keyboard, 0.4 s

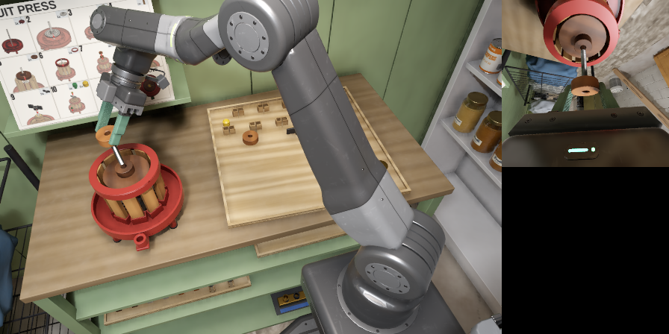R -344 534 582, -45 77 -45, 71 0 -71, 49. Base. Camera 833, -4 75 66, 100 5 0

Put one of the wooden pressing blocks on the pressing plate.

> d1 f4 s1 x10
